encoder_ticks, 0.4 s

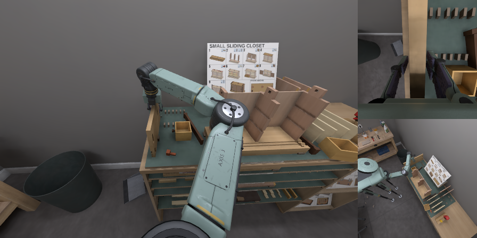R joints 35 106 -80 87 -86 92 53, 824 96 127, 26 0 -97, -1 -100 0, 44. Torso joints 617. Base. Camera 243 -5 510, 80 -4 -60, -6 -100 0
2449,3253,1137,3034,1064,3089,2655,44,617,0,0,2048

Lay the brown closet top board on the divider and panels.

2449,3252,1137,3035,1064,3089,2655,4,617,0,0,2048
